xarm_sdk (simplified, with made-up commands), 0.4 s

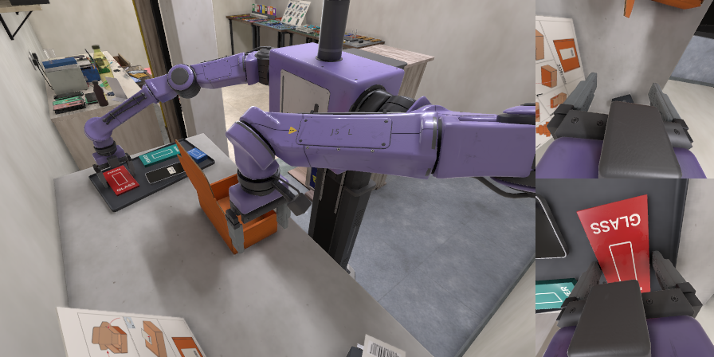R 625 -461 817, 0 -1 -100, 99 16 0, 94. L 402 233 1053, 0 2 -100, -100 -4 0, 94. Base. Camera 577 529 1465, -42 -66 -63, -84 54 0
right.set_servo_cartesian([625.2, -461.3, 817.1, 179.8, 0.4, 99.1])
right.set_gripper_position(849)
left.set_servo_cartesian([402.5, 233.2, 1053.5, 179.9, 1.1, -87.8])
left.set_gripper_position(849)
base.move(0.0, 0.0, 0.0)

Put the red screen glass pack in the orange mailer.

right.set_servo_cartesian([625.1, -461.3, 817.6, 179.8, 0.4, 99.5])
right.set_gripper_position(813)
left.set_servo_cartesian([402.2, 233.3, 1053.5, 179.9, 1.1, -87.8])
base.move(-0.2, 0.0, 0.0)
